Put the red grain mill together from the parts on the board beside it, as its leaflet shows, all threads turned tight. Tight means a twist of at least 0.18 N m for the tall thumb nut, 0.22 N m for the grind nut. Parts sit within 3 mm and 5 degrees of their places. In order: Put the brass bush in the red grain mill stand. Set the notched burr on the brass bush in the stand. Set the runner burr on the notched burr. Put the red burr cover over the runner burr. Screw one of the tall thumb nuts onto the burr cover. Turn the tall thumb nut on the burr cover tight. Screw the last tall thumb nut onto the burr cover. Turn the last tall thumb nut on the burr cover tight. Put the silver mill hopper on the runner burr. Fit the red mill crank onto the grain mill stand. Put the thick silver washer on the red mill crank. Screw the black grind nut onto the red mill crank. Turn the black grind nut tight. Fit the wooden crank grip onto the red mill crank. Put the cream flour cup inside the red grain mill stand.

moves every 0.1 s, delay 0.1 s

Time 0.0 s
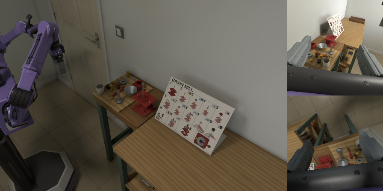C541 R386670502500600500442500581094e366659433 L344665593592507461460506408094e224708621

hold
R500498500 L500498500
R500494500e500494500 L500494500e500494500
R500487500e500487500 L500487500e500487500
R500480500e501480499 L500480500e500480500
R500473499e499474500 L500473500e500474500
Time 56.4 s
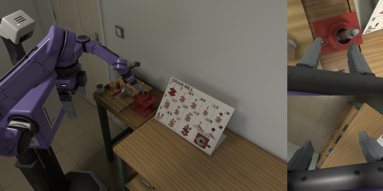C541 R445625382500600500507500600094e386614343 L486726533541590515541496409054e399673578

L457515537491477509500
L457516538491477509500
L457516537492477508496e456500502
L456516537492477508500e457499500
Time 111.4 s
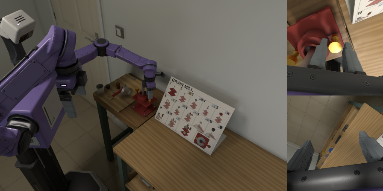C541 R445625382500600500507500600094e387614342 L508734518500600500533500406033e435670558

L500500500500426500500
L500500500500425500500
L500500500500426500500
L500500500500426500500
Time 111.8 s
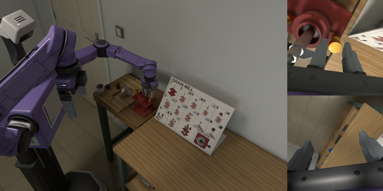C541 R445625382500600500507500600094e387614342 L508734518500600500591500459033e434671558

L499500500500426500500
L500499500500426500500e501509499
L499500500500426500500
L500500500500426500500
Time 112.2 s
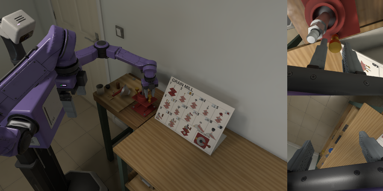C541 R445625382500600500507500600094e387614342 L508734518500600500592500538033e434673559

L500500500500426500500
L500500500500431500500e500512499
L500500499500446500500e500521498
L500500499500460500500e498540495
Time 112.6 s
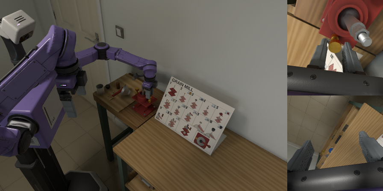C541 R445625382500600500507500600094e387614342 L508734518500600500529500596033e434678558

L500500499500470500500e499550490
L500500501500473500500e498553486
L500501502500474500500e498548483
L499501502500477500500e498539484
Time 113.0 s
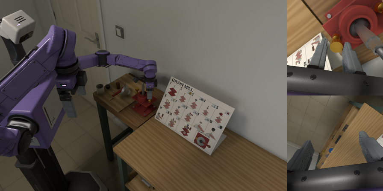C541 R445625382500600500507500600094e387614342 L508734518500600500497500600033e434689556

hold
L499500501500492500500
L500499500
hold
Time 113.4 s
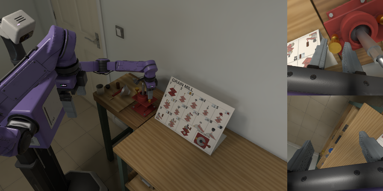C541 R445625382500600500507500600094e387614342 L508735518500600500478500597033e433699552

hold
L500500500500500500483
hold
hold
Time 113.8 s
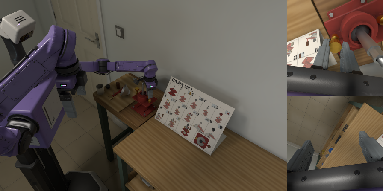C541 R445625382500600500507500600094e387614342 L508734518500600500477500597025e434699552

hold
L500500500500502500500
L500500500500518500500
L500500500500540500500
L500500500500559500500
L500500500500569500500
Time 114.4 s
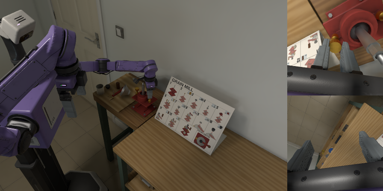C541 R445625382500600500507500600094e387614342 L508734518500600500500500600025e434697553

L500500500500573500500
L500500500501574500500
L500500500501574500500
L500500500501574500500
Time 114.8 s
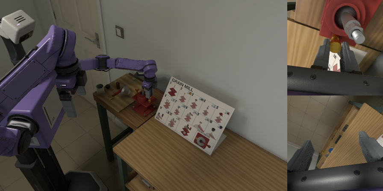C541 R445625383500600500507500600094e387614342 L508734518500600500571500570025e434692556

L500500500500574500500
L500500500500574500500
L500500500500574500500
L500500500500574500500
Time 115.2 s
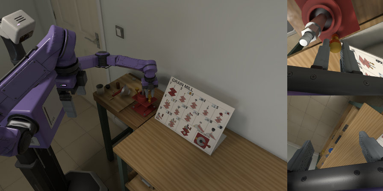C541 R445625382500600500507500600094e387614342 L508734518500600500600500507025e434688557

L500500500500574500500
L500501500500574500500
L499501500501574500500e500492502
L499501500501574500500
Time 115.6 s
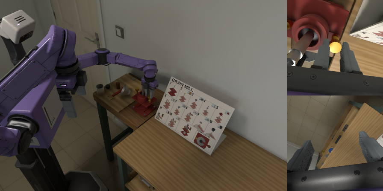C541 R445625382500600500507500600094e387614342 L508734518500600500574500432025e434684558

L499501500500574500500
L499501500500574501500
L499501500500574501500
L499501500500574501500
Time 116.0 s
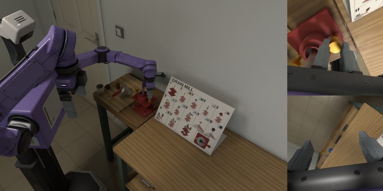C541 R445625382500600500507500600094e387614342 L508734518500600500502500400025e434681558

L499501500501574500500e500492501
L499501500500574500500
L499501500500574500500
L499501500500574500500
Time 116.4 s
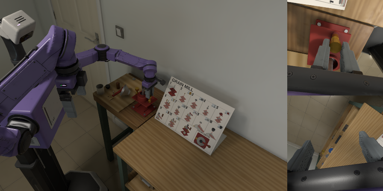C541 R445625382500600500507500600094e387614342 L508734518500600500429500430025e434678559

L500501500501574500500e500494500
L500501500501574500500
L500501500501574500500
L500501500500574500500
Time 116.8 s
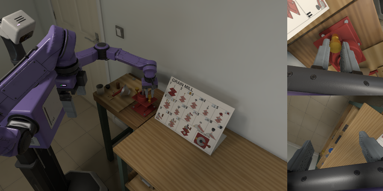C541 R445625382500600500507500600094e387614342 L508734518500600500400500503025e434676559

L500501501500574500500e500496500
L500501501500573501500
L500501501500560500500
L500501500500542500500
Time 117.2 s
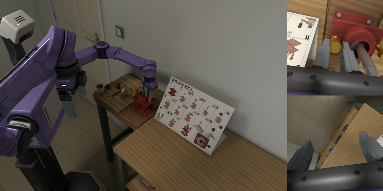C541 R445625382500600500507500600094e387614342 L508735518500600500433500574025e434674559

L500501500501527500500
L500501500501520500500
L500501500500517500500
L500501500500516500500
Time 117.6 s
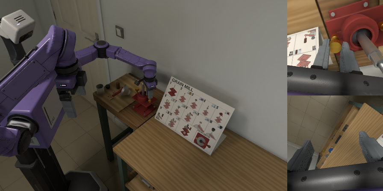C541 R445625382500600500507500600094e387614342 L508735518500600500468500595025e434673559

L500501500500516500500
L500501499500516501500
L500501498500516501500e503476495
L500501500500513500500e503466494
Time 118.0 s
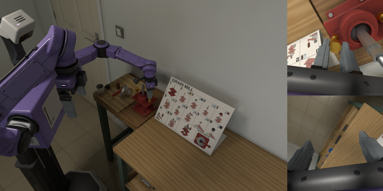C541 R445625382500600500507500600094e387614342 L508735518500600500485500599025e434672559

L500501500501508500500
hold
hold
hold
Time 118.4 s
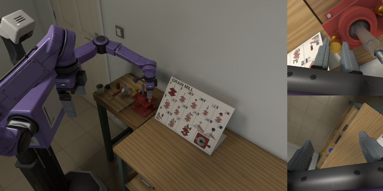C541 R445625382500600500507500600094e387614342 L508735518500600500497500600025e435664557

hold
L500501500500500500510
L500501500500500500508
hold
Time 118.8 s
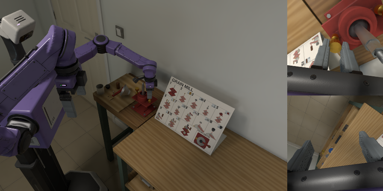C541 R445625382500600500507500600094e387614342 L508735518500600500497500600025e435663557

hold
L500500500500499500500
hold
L500499500500496500500
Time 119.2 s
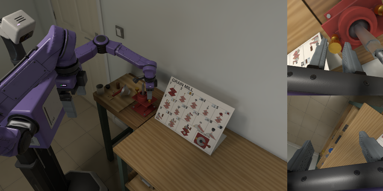C541 R445625382500600500507500600094e387614342 L508735518500600500497500600033e435663557

L500499500500477500500
L500500500500456500500
L500500500500438500500
L500500500500430500500
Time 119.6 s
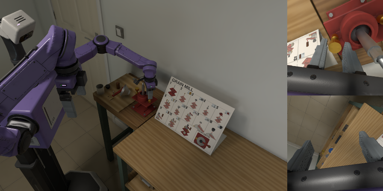C541 R445625382500600500507500600094e387614342 L508735518500600500470500595033e435664557

L500500500500427500500
L500500500500426500500
L500500500500426499500
L500500500500426499500
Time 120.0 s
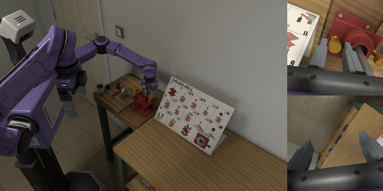C541 R445625382500600500507500600094e387614342 L508735518500600500411500546033e435664557

L500500500500426499500
L500500500500426500500e499509502
L500500500500426500500
L499500500500426500500
